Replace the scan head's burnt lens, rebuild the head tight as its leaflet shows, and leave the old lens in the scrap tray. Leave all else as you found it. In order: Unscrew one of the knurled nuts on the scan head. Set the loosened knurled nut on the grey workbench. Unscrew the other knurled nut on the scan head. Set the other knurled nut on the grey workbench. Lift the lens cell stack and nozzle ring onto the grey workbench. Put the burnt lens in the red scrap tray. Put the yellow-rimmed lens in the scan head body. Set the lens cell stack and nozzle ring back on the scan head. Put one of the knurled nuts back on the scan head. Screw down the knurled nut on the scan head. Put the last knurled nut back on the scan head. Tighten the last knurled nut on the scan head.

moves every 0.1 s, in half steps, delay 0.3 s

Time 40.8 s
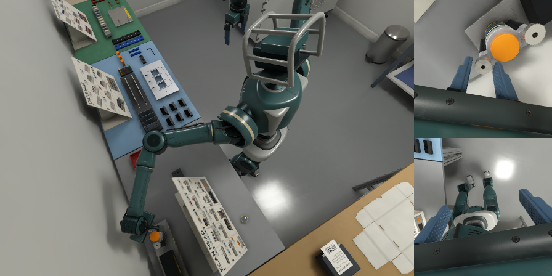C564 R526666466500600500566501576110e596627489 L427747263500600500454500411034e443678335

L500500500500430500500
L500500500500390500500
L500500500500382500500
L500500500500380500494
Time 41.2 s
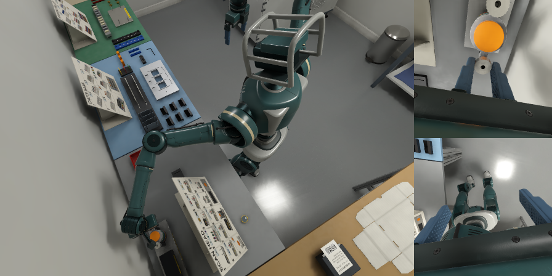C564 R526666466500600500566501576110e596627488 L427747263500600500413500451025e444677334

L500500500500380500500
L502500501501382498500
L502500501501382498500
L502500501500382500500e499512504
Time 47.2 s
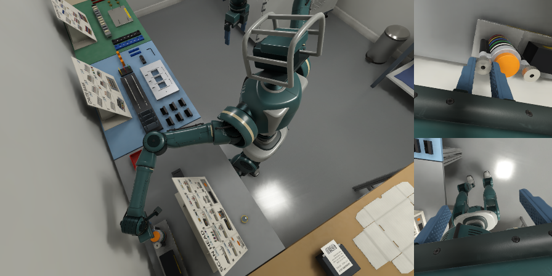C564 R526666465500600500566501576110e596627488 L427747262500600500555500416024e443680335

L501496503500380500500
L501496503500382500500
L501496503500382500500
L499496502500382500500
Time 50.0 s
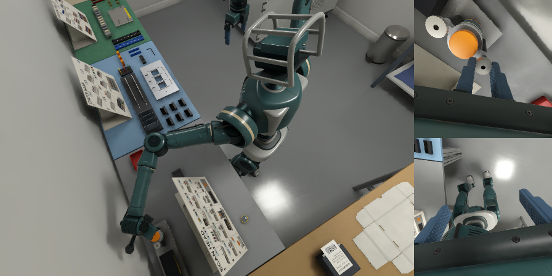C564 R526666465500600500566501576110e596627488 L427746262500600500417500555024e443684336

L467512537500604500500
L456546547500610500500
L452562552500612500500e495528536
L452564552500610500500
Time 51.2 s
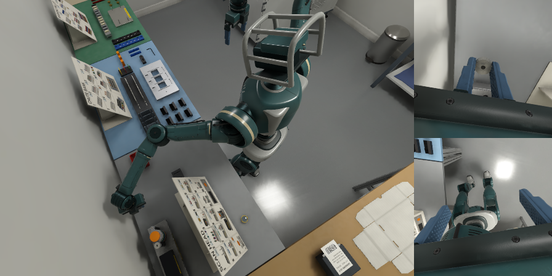C564 R526666466500600500566501576110e596627488 L404766288500600500594500533024e442692350

L500540500500530500500
L501528498
L500514500
L500504500
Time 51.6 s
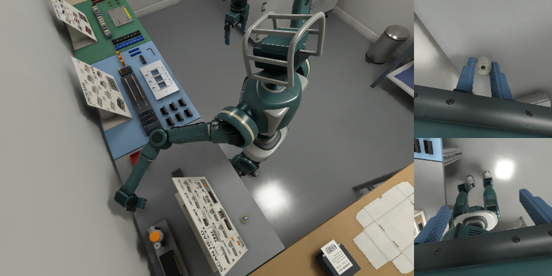C564 R526666465499600500566501576110e596627488 L401780292500600500598500479024e443699349

hold
hold
L500500500
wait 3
L500502500500500500516
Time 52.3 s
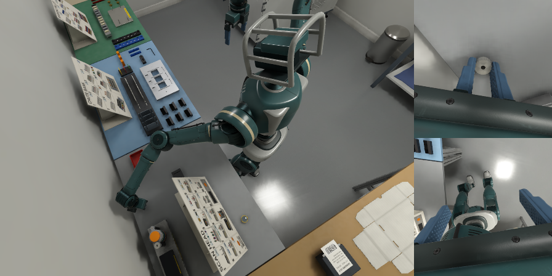C564 R526666466500600500566501576110e596627488 L401782291500600500597500478024e443701348

L499502502
hold
L499500502
hold
hold
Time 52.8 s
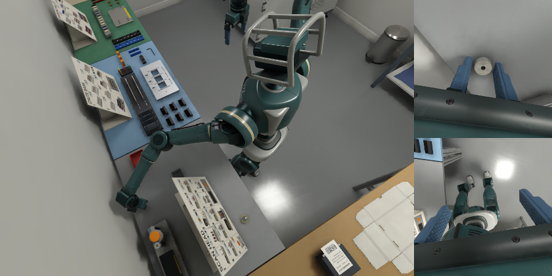C564 R526666465500600500566501576110e596627488 L401783292500600500597500478039e443702348

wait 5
L503476499
L505452498
L520432493
L541424483
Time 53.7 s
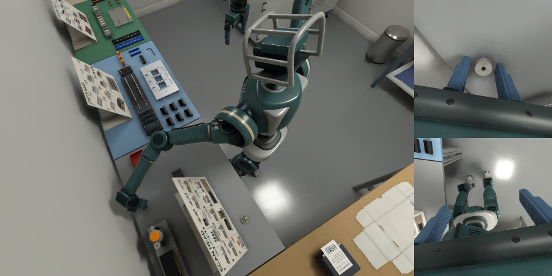C564 R526666465500600500566501576110e596627488 L401782292500600500597500478040e443702348

L561430474500502500500
L575440467500506500500
L577446461500514500500
L575446456500524500500
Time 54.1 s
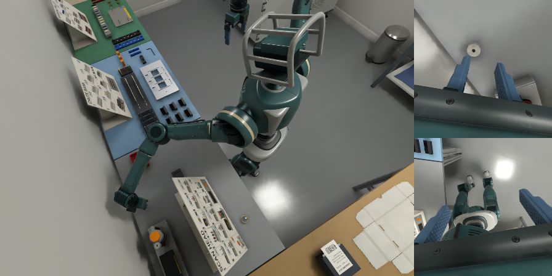C564 R526666466500600500566501576110e596627488 L407767289500600500597500477040e442693352

L569444449500540500500
L563444443501556498500
L550446436501578498500
L536448433500594500500
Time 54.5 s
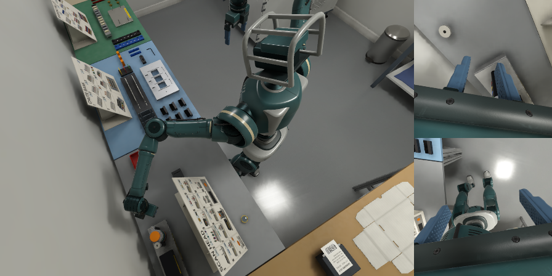C564 R526666466500600500566501576110e596627488 L423755280499600500593501464040e441685352

L522456436500602500500
L514462437500604500500
L506464438500604500500
L506464440499604502500e515494444
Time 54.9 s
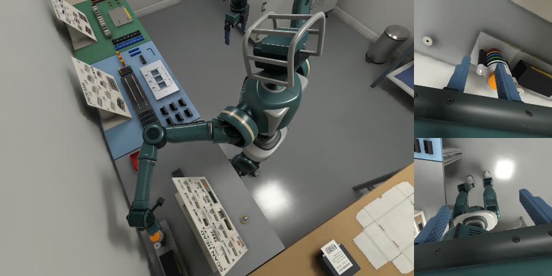C564 R526666465500600500566501576110e596627488 L433743266500600500555500417040e442679342

L506466440499606502500
L504474444499606502500
L503498458500602500500
L503522475500594500500
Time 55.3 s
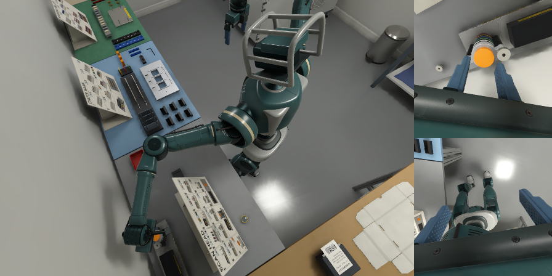C564 R526666465499600500566501576110e596627488 L435735253500600500480500402040e445676328

L502532490499576502500
L501530498499554502500
L500518500498528499500
hold
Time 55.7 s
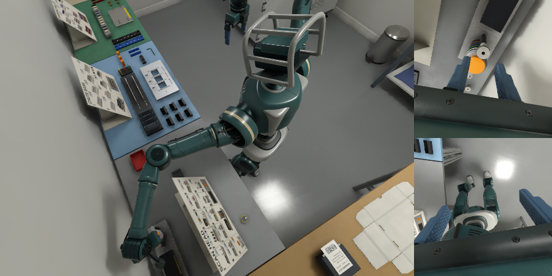C564 R526666465499600500566501576110e596627488 L436736245500600501419501441040e449676319

L500500500500500500500
hold
L500502500
L499518502
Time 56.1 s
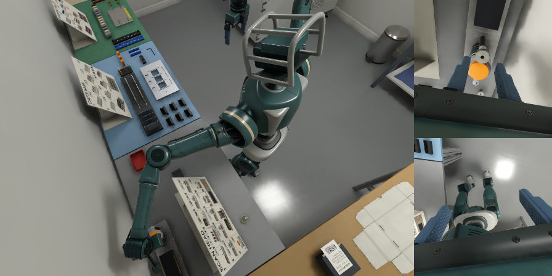C564 R526666466500600500566501576110e596627488 L436739245500600500410500457040e449677318

L502534501
L502538501
L500532500
L500516500
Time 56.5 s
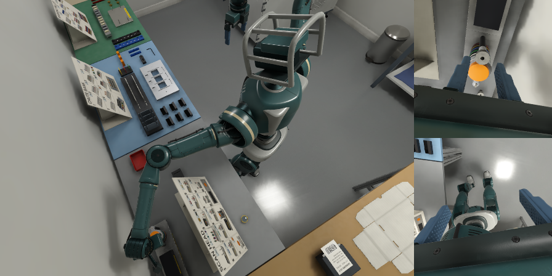C564 R526666466500600500566501576110e596627488 L436741245500600500410500456040e449677318

L500504500
hold
L499500502500500500475
hold
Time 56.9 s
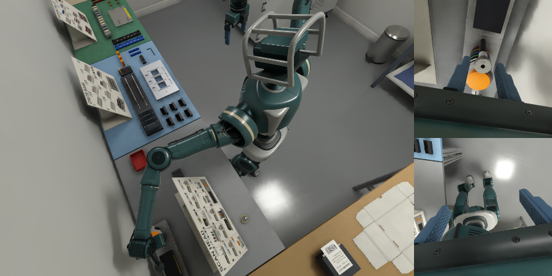C564 R526666465500600500566501576110e596627488 L436747245500600500410500456040e449679318

L500500500
hold
hold
hold
hold
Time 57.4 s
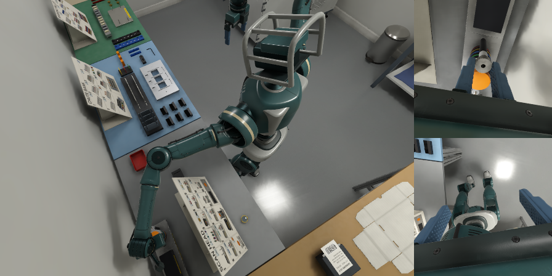C564 R526666466500600500566501576110e596627488 L436747245500600500410500456025e449679318

hold
L500500500500452500500
L500500500500402500500
L500500500500382500500e497514501
L500500500500380500500
L502500501500380500500
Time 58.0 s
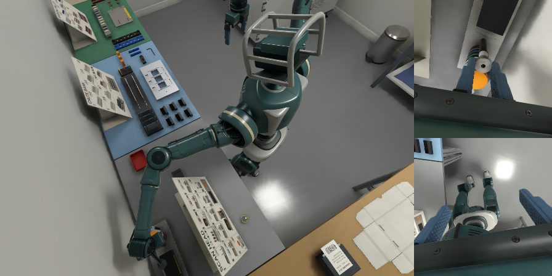C564 R526666465500600500566501576110e596627488 L436747245500600500423500436024e449679318

L502500501500380500500
L502500501501380498500
L501500503501382498500
L501500503500380500500
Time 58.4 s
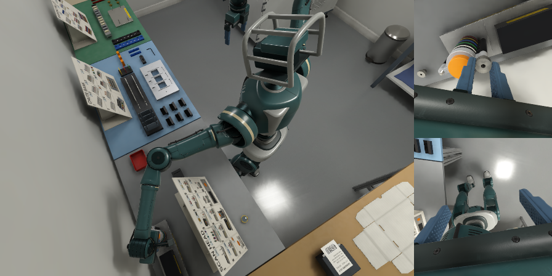C564 R526666465500600500566501576110e596627488 L436747245500600500502500400024e449681318

L500500504500380500500
L500500504503380499500
L500500504503382499500
L500500504502382501500
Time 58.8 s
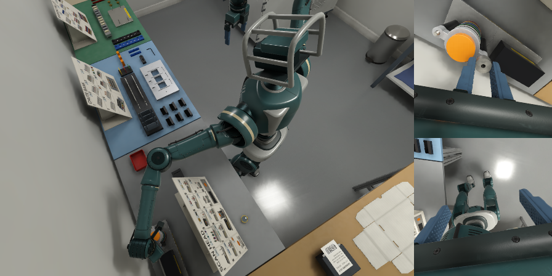C564 R526666465500600500566501576110e596627488 L436747244500600499580500440024e448681318

L498500506500382500500e497510503
L498498506502382501500
L496498505502382501500
L496498505502380501500
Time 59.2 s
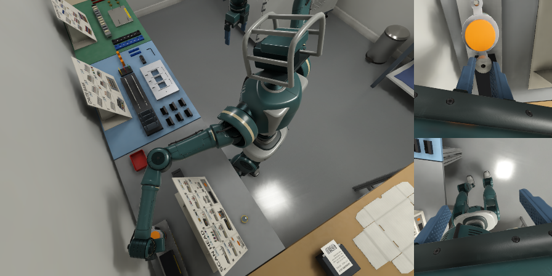C564 R526666465500600500566501576110e596627488 L437747244500600500597500525024e448682318

L496498505502380501500
L494498504502382501500
L495498502502382501500
L495498502502382501500
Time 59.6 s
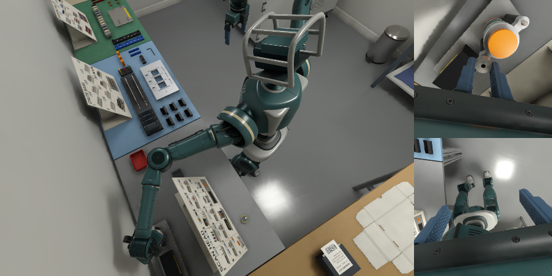C564 R526666465499600500566501576110e596627488 L437747245500600500541500591024e448683319

L495498502502382501500
L496498500500382500500
L496498500499388502500e498508499
L496498499499430502500
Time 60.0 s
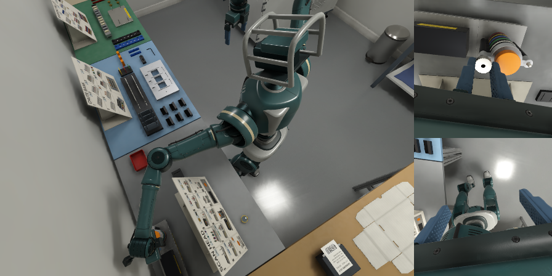C564 R526666466499600500566501576110e596627488 L437747245500600500455500589024e448684319

L496498499
hold
hold
L500500500500500500500
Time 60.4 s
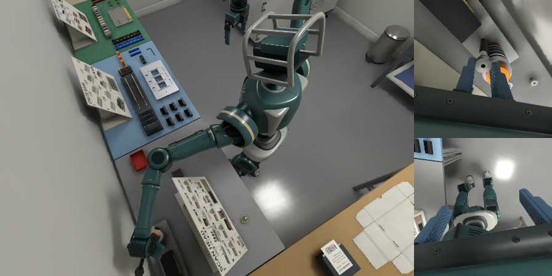C564 R526666466500600500566501576110e596627488 L437747245500600500410500544024e448685319

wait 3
L498500499499550502510
L496500499499600502500
L498500499500618500500
L501500498500620500500
L500500500500618500500
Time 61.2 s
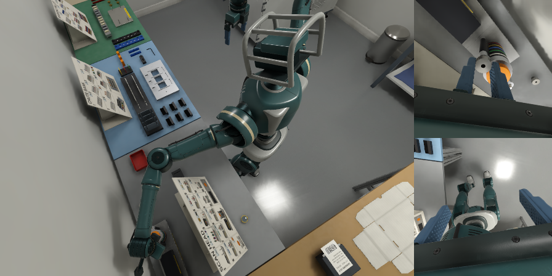C564 R526666466500600500566501576110e596627488 L437747245500600500417500556028e448685319

L500500500500618500500
L500500500500618500500
L500500500500620500500e499504502
L500500500500620500500
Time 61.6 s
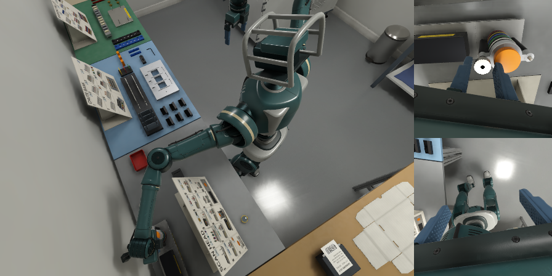C564 R526666465500600500566501576110e596627488 L436747245500600500492500600034e448684319

L500500500499618502500
L500500500499618502500
L500500500500620500500
L499500502500620500500
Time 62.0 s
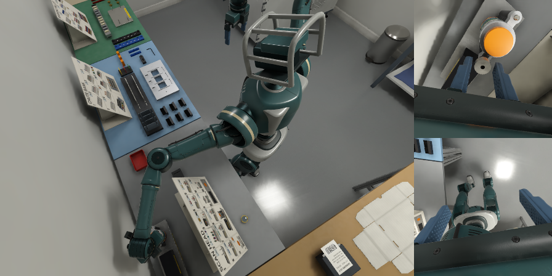C564 R526666465499600500566501576110e596627488 L436747245500600500573500568034e448684318

L500500500500618500500
L500500500500618500500
L500500500500620500500
L500500500499618502500e499500502
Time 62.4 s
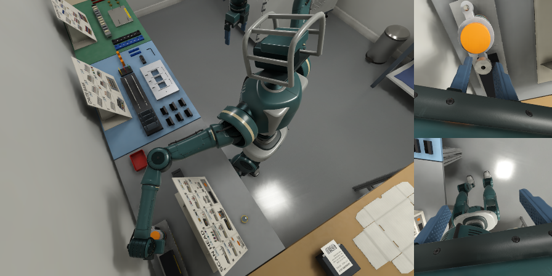C564 R526666466500600500566501576110e596627489 L436747245500600500599500486034e448682318

L500500500499618502500
L500500500500618500500
L500500500500620500500
L500502500500620500500
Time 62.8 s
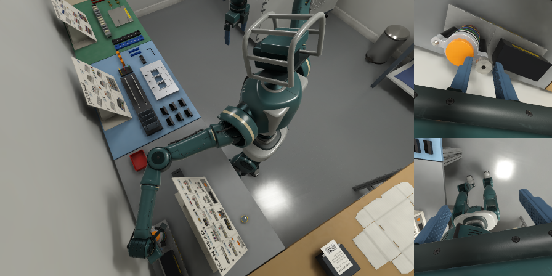C564 R526666466500600500566501575110e596627488 L436747245500600500551500414034e448681318

L500500500500618500500
L500500500500618500500
L500500500500602500485
L500500500500520500500
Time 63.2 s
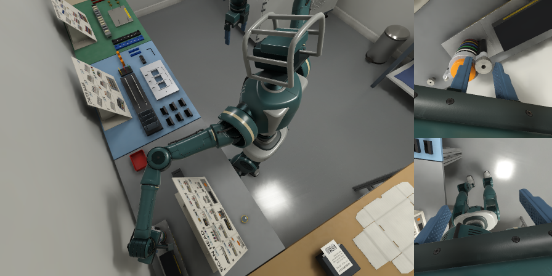C564 R526666465500600500566501576110e596627488 L436747245500600500464500407034e449680318

L500500500500430500500e497512501
L500500500500388500500
L500500500500382500500
L502500501500382500494
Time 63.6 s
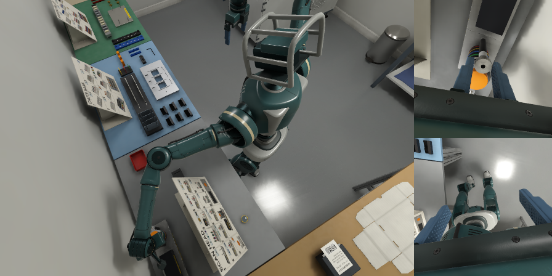C564 R526666465500600500566501576110e596627488 L436747245500600500419500442025e449678318

L502500501500380500500
L501500503500380500500
L501500503500382500500
L501500503503382499500
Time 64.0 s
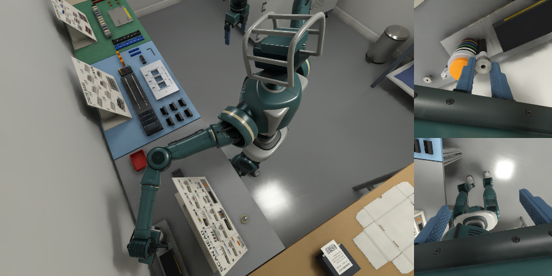C564 R526666465500600500566501576110e596627488 L436747245500600500491500400024e449680318

L501500503503380499500
L501500503500380500500
L500500504500382500500
L500500504502382501500e498510499
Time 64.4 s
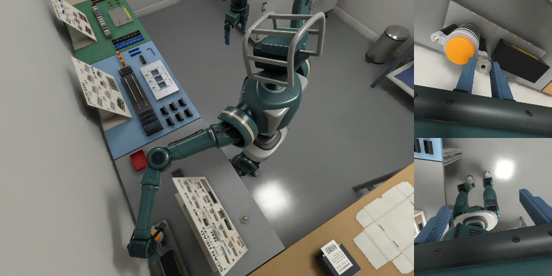C564 R526666465500600500566501576110e596627488 L436747244500600500572500431024e449681318

L500500504503380499500
L500500504503382499500
L499500504502382501500
L499500504502382501500
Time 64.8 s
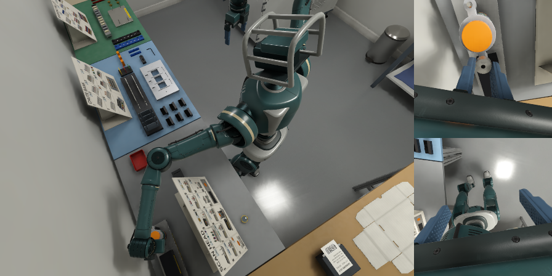C564 R526666465500600500566501576110e596627488 L437747244500600499599500514024e448683318

L499500504500382500500
L499500504500380500500
L499500504502380501500
L499500504502380501500
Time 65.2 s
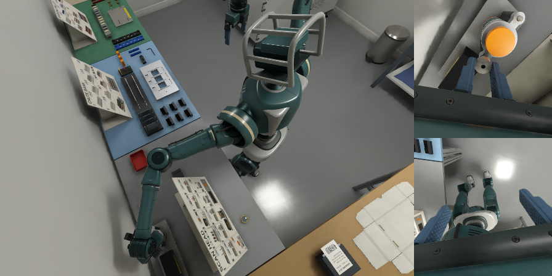C564 R526666465499600500566501576110e596627488 L437747245500600500551500586024e448683319

L499500502502382501500e499512502
L499500502502382501500
L499500502502390501500
L499502502502430501500
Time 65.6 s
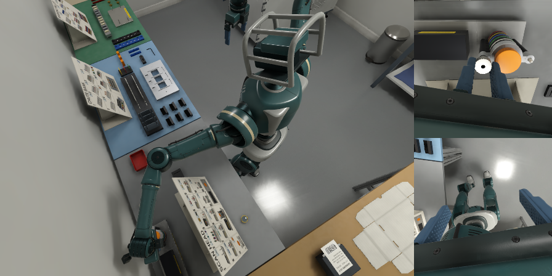C564 R526666465500600500566501576110e596627488 L437747245500600500465500594024e448683319

L499502502502474501500
hold
hold
L500502500500552500510
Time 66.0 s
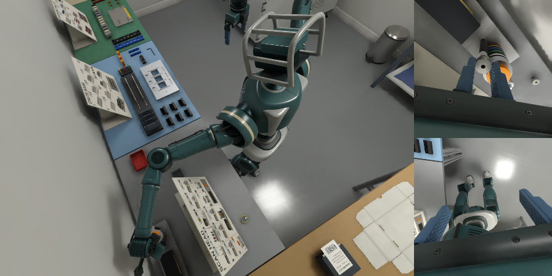C564 R526666465500600500566501576110e596627488 L437747245500600500411500546024e448685319

L500502500500600500500
L500502500500618500500
L500500500500620500500
L500498500500620500500
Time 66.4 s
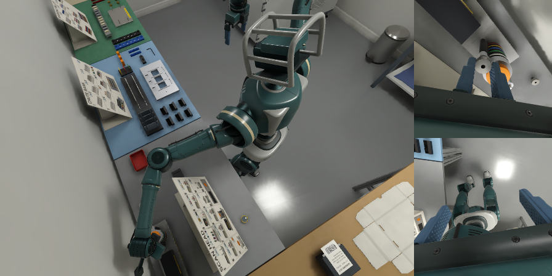C564 R526666466499600500566501576110e596627488 L437747245500600500417500556024e448685319

L501498498500618500500
L501500498500618500500
L500500500500618500500e499504502
L499500502500620500500
